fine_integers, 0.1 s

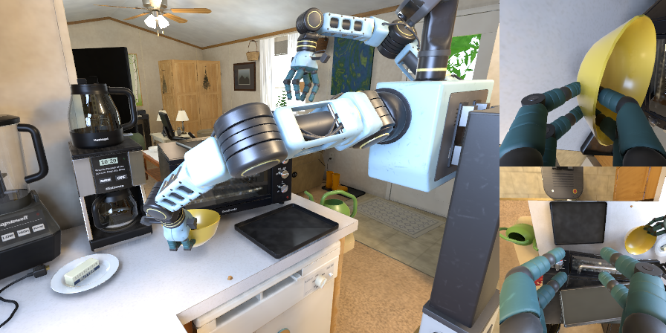R 398 73 1383, 0 12 -99, -1 99 12, 43, tips 19 -30 131, 19 30 131, -19 30 131, -19 -30 131. L 431 487 1003, 44 -39 -81, 58 -56 59, 0, tips 19 6 129, 19 -7 127, -19 -4 129, -19 11 129. Camera -244 761 1434, 77 -57 -29, -60 -80 -2
39840,7259,138337,102,-31350,-1897,4309,1858,-2962,13080,1857,2967,13091,-1857,2966,13090,-1857,-2965,13090,43075,48725,100307,23367,10104,3486,0,1861,637,12946,1857,-705,12731,-1857,-372,12894,-1857,1111,12904

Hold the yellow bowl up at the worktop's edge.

38629,10024,131511,229,-31073,-4003,4299,1858,-2980,13083,1857,3019,13102,-1857,3019,13102,-1857,-3020,13102,38900,44112,100634,23923,7121,2738,0,1866,-1866,11245,1857,2563,10258,-1857,3029,10096,-1857,-2584,9906
